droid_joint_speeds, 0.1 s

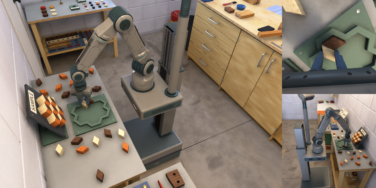R joints -23 19 -19 123 10 39 -63, 461 46 47, 1 0 -100, -86 50 0, 30. Torso joints 480. Base. Camera 531 964 993, -31 -64 -71, -91 42 2

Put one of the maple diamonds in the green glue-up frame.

[0.01, -0.02, 0.00, 0.01, 0.00, 0.01, -0.01, 0.59, 0.000, 0.000, 0.000, 0.00]
